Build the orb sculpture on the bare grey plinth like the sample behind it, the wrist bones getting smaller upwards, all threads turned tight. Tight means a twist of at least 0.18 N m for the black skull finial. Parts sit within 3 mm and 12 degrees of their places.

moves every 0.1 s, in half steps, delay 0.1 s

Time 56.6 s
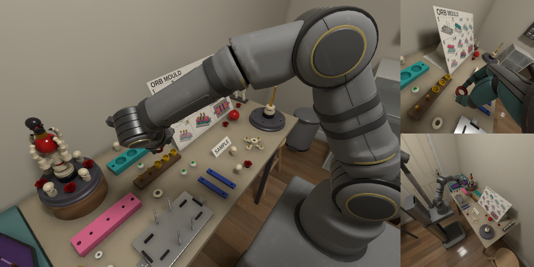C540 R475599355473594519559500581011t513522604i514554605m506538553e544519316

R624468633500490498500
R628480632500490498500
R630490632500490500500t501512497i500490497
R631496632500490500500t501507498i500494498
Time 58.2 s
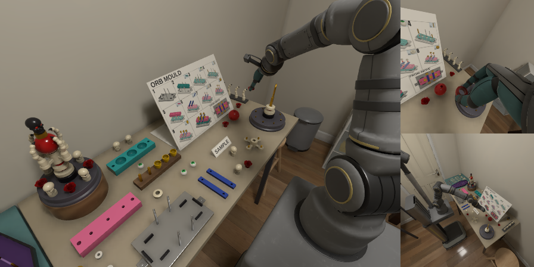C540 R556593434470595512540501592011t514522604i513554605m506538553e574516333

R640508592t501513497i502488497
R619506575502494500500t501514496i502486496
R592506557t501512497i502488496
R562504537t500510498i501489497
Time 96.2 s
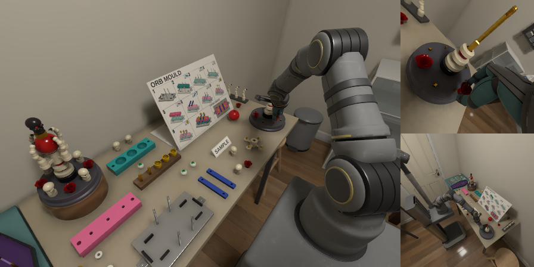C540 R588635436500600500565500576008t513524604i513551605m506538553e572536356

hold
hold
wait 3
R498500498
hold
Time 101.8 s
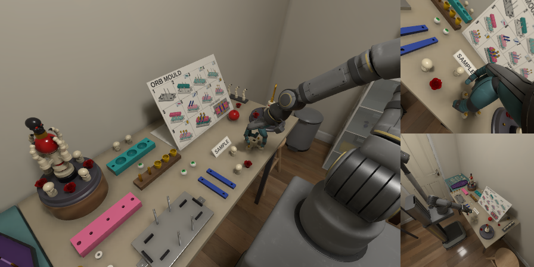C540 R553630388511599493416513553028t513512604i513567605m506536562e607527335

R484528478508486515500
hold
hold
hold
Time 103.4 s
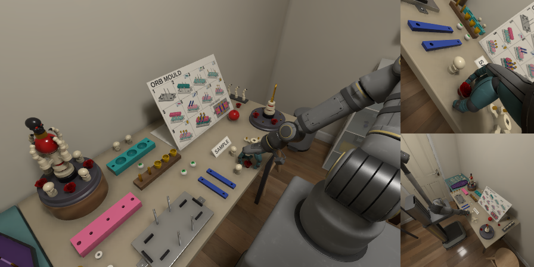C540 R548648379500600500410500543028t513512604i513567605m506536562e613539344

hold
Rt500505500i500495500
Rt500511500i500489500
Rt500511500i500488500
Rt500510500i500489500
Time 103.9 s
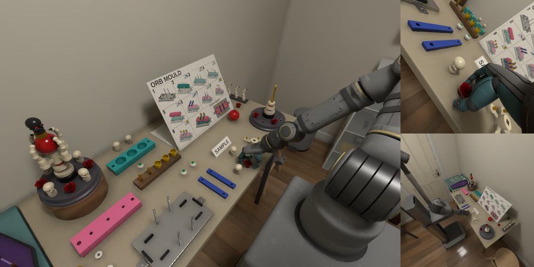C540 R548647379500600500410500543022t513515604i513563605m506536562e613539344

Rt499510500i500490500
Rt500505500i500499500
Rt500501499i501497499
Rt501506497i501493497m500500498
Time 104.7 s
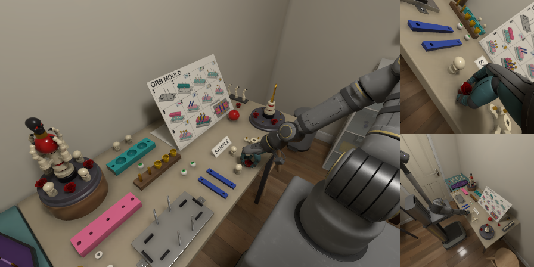C540 R548647379500600500410500543007t513525603i513551604m506536560e613539344

R513434516500506500500t501508498i501493498
R530406538500516500500m500500497
R555392566500530500500
R575392594500546500500
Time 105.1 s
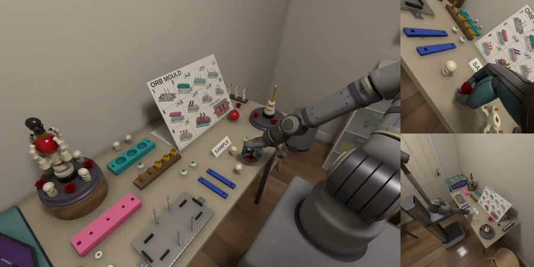C540 R550640381500600500411500545006t513525603i513551604m506537557e615535338

R590408612500560500500m500500498
R600432622500572500500
R603460630500578500500
R605484634500580500500m500501499
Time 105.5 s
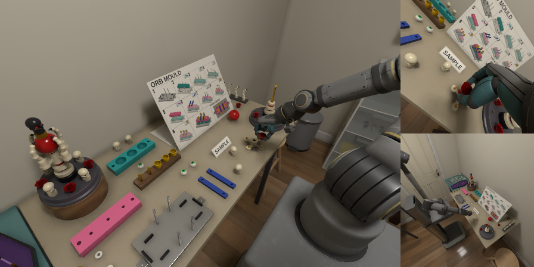C540 R563624396500600500427500568006t513525603i513551604m506537554e615529328

R605504632500576500500
R600520624502570500500
R587528606502556498500
R567530583502540498500
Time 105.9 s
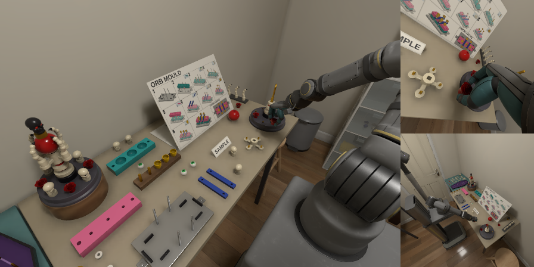C540 R579624417499600499461501592007t513525603i513551604m506537553e607527335

R545524556502524498500
R525516531502512498500
hold
hold
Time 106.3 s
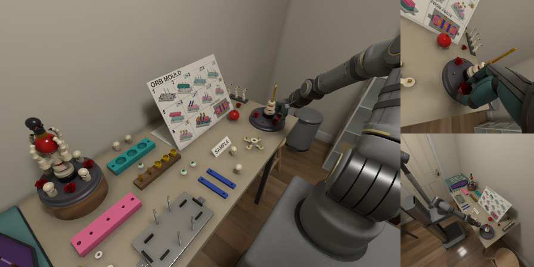C540 R588627428499600499478500598007t513525603i513551604m506538553e603530343

hold
hold
B500499500
B502491500
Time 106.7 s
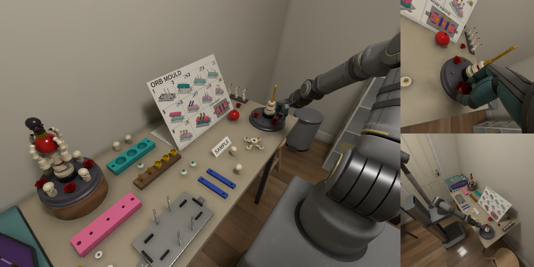C540 R588628428500600500478500598007t513525603i513551604m506538553e603531343

B505477500
B509461500
B512450500
B513445500
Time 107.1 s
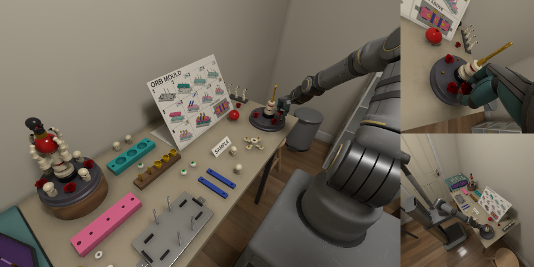C540 R593628437500600500478500598007t513525603i513551604m506538553e607531351

B512448500
B509457500
B506472500
hold
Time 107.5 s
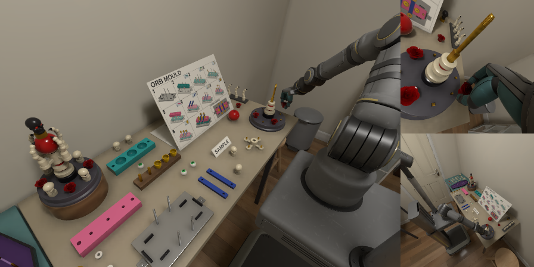C540 R603628456500600499478500598007t513525603i513551604m506538553e617531370

hold
hold
hold
hold
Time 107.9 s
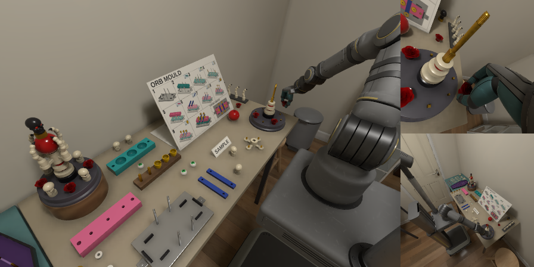C540 R603628456500600500478500598007t513525603i513551604m506538553e618530372

hold
hold
R498516500
R496532501
R496542501
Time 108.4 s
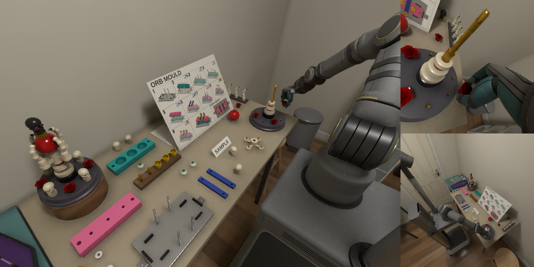C540 R603628457500600500478500598007t513525603i513551604m506538553e618531372

R494540503
R496530503
hold
R498506500
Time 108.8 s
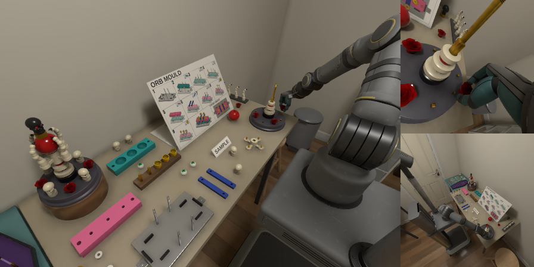C540 R603634457500600500478500598007t513525603i513551604m506538553e618534375

hold
hold
R494504499502500498500
R492508499503500495500
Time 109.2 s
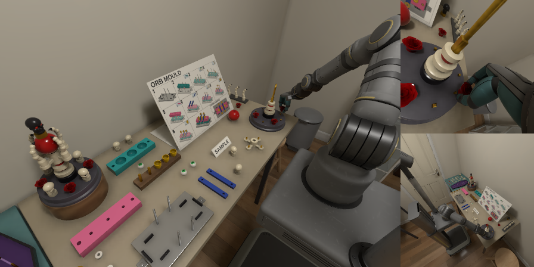C540 R603635457500600500478500598007t513525603i513551604m506538553e618534376

R490514500
R494520499
R496524499
R500524500
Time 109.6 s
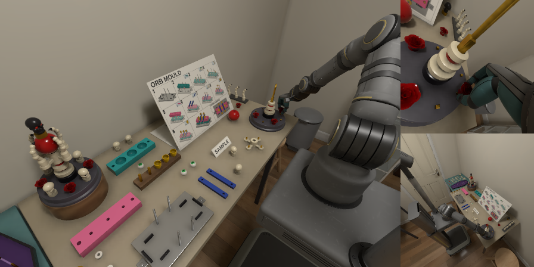C540 R601638457502600501478499598007t513525603i513551604m506538553e615534377

R500516500
hold
hold
hold
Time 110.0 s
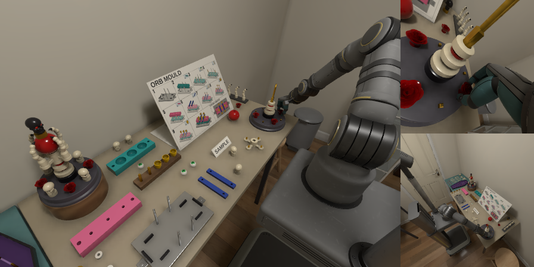C540 R602640457502600501478499598007t513525603i513552604m506538553e615536379

hold
R498500500t501504499i501496499
Rt500499500i500499500
Ri500501500
Rt500498500i500502500
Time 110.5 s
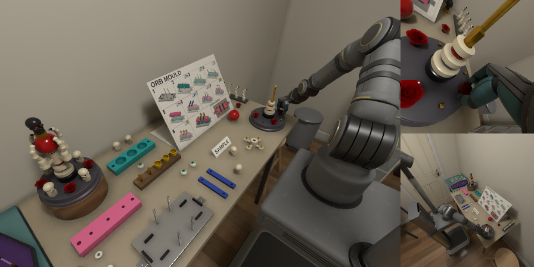C540 R601640457502600501478499598008t513524603i513552605m506538553e615536379

Rt500498500i500502500
Rt500497500i500503500
Rt500491501i500510501m500499503
Rt500490501i500512501m500500505
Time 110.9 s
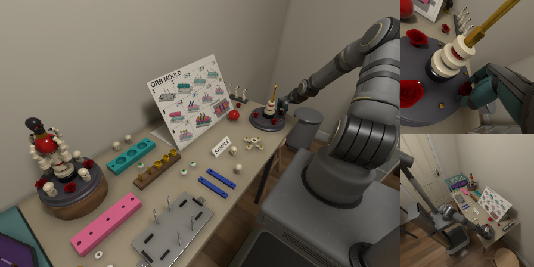C540 R601640457502600501478499598012t513522603i513555605m506537553e615536379

Rt500491501i500511501
Ri500509500m499500505
Rt499496500i499506500m499500504
Ri499503500m500499504
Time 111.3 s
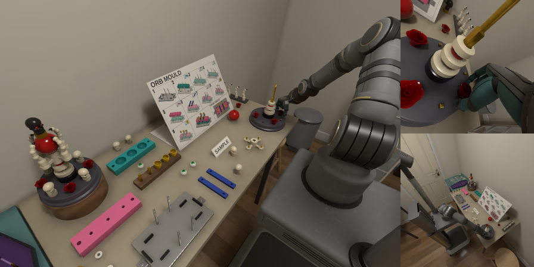C540 R601640457502600501478499598027t513513605i513568606m505537559e615536379

Ri500499500m500500502
Rt499498500
R500488500t500498500
R500464500i500499500
R502430514500502500500t500499500
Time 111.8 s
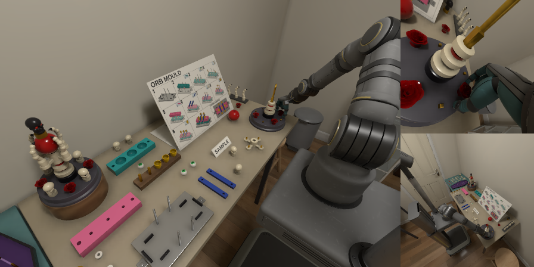C540 R601640457502600501478499598030t512510604i513568605m505537562e615536379

R506398538500506500500t500501500
R492386568500514500500
R462390595500524502500
R419420606498532502500
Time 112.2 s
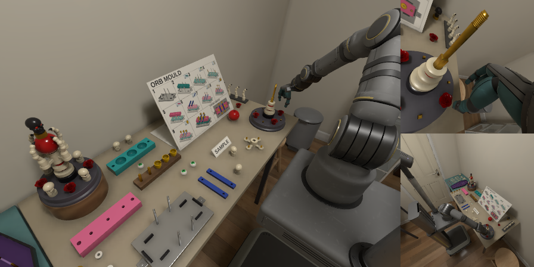C540 R602625463502600501482499598029t513510604i513568605m505537562e614531375

R379458606498536502500
R352500593500538500500
R340540577502536500500
R345568558502532500500
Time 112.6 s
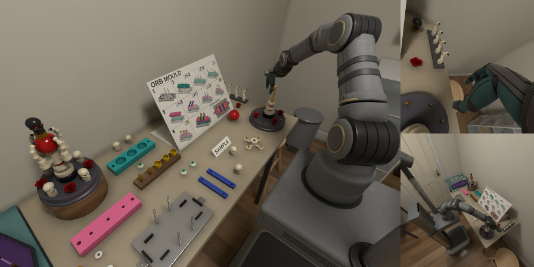C540 R584619478500600499502501600029t513511604i513568605m505537562e595533383

R358586538502526500500
R386586522502518500500
R414574509502512500500
R446552502502508500500
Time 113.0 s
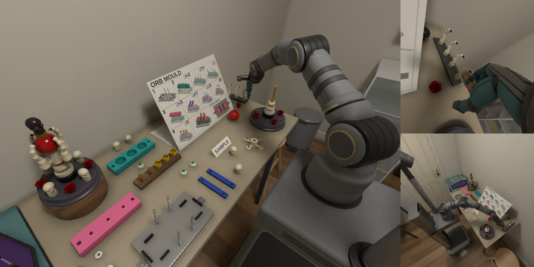C540 R563631485500600499515501599029t513511604i513568605m505537562e575547389

R470530501
hold
hold
hold
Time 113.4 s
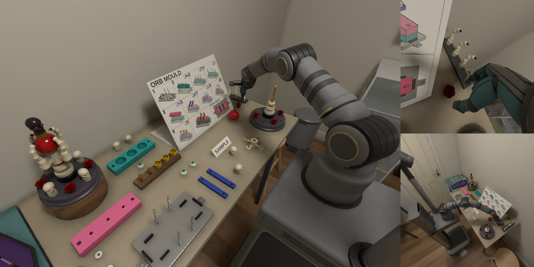C540 R558636485500600500518500598029t513511604i513568605m505537562e569553390

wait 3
R502500500
hold
hold
R492512501
R484524502
R480542503
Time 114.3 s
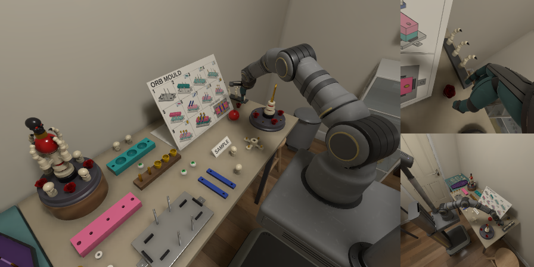C540 R558637485500600500518500598029t513511604i513568605m505537562e569553390

R483552505
R490552503
R494544503
R498530500
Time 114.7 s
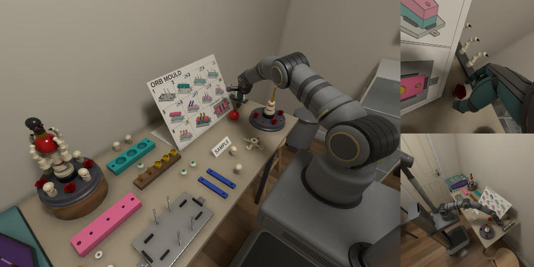C540 R555645486500600500518500598029t513511604i513568605m505537562e567560392

hold
hold
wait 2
Rt500506500i500495500
Rt500511500i500489500
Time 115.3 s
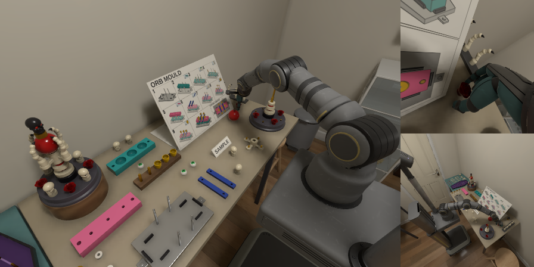C540 R555648486500600500518500598029t513511604i513568605m505537562e567563392

Rt500512500i500488500
Rt500511500i500487500
Rt500510500i501488500
Rt500506500i500495500
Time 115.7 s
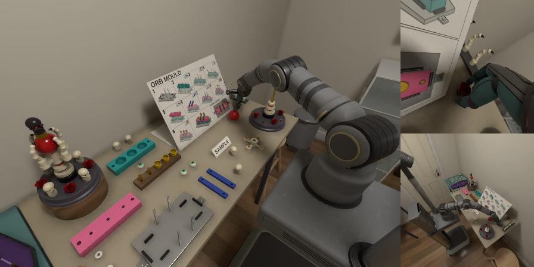C540 R555648486500600500518500598012t513522605i513557606m505537562e567563392

Rt501502499i501495498
Rt501507497i501491496m500500498
Rt501510497i502488496m500500497
Rt501511497i501491497
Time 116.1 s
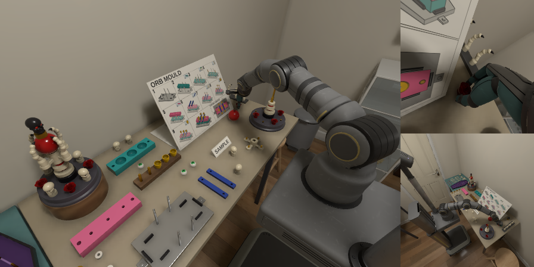C540 R555648486500600500518500598010t513522605i513553605m505537562e567563392

R502486500t501511497i501491497m500500497
R504466497
R523446488500512500500m500500497e506448487
R554436471500530500500
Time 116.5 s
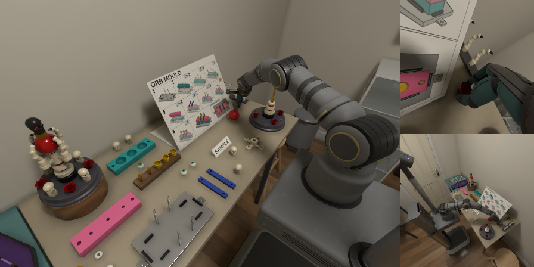C540 R555646486500600500518500598007t513525604i513552604m505537558e567561392

R584440455500550500500
R605454443500564500500i501492498m500500498
R612470440500572500500
R610484441500576500500
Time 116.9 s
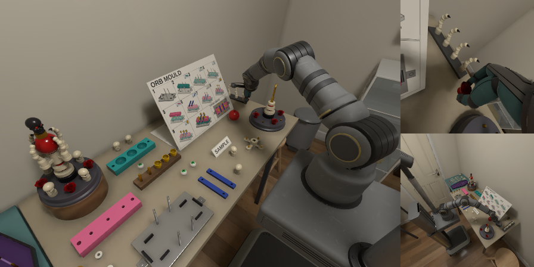C540 R565637480500600500538500593007t513525604i513552604m505537556e566550388

R594492451500570498500m500500498
R569498463500556498500
R541500478500538498500
R521500489500522500500
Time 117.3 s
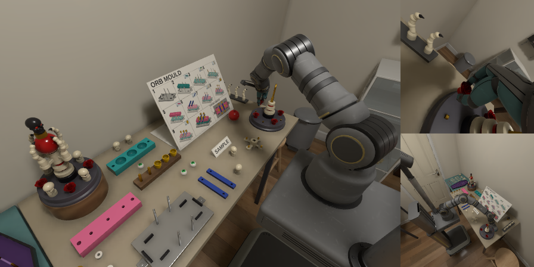C540 R581635472500600500569500572007t513525604i513552605m505537554e563547384

hold
hold
hold
R503502495497500496500
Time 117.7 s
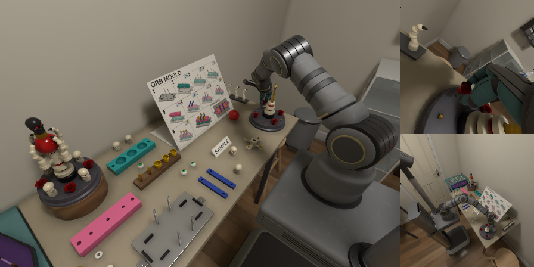C540 R583635471500600501576500565007t513525604i513552605m505537553e562547384

R505504491
R505512491497500496500
R503518493
R502524498
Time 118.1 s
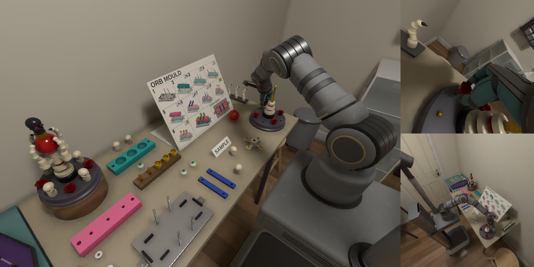C540 R584636470501600499576499565007t513525604i513552605m505537553e562548384

R500524500
hold
hold
hold
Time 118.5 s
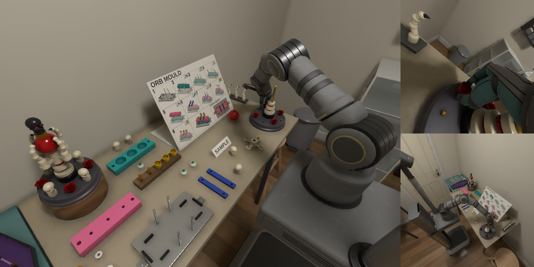C540 R584640469502600499576499565007t513525604i513552605m505537553e561550385

hold
R500500500t500506498i501493498
Rt500502500i500498500
Rt500499500i500501500
Rt500499500
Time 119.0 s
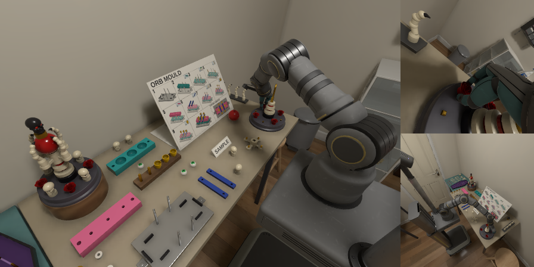C540 R584640469502600499576499565007t513525604i513552605m505537553e561550385

Rt500498500i500502500
Rt500498500i500502500
Rt500494500i500507500m500500501
Rt500489500i500512500m500499505
